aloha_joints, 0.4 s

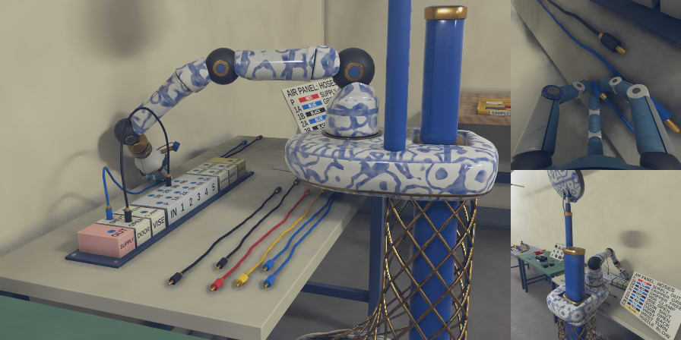R joints -11 81 0 47 -44 73 -52, 646 -57 16, -6 -69 -72, 7 72 -69, 18, tips 0 -17 147, 16 6 146, -15 6 146. Torso joints 595. Base. Camera -128 1542 530, 27 -92 -27, -96 -28 -3
[-0.192, 1.418, -0.002, 0.828, -0.769, 1.268, -0.904, 0.12, 0.000, -0.017, 0.147, 0.016, 0.006, 0.146, -0.015, 0.006, 0.146, 0.595, 0.000, 0.000, 0.000]

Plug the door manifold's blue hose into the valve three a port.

[-0.190, 1.427, -0.002, 0.820, -0.769, 1.266, -0.904, 0.00, 0.000, -0.001, 0.139, -0.003, -0.002, 0.136, 0.004, -0.002, 0.136, 0.595, 0.000, 0.000, 0.000]
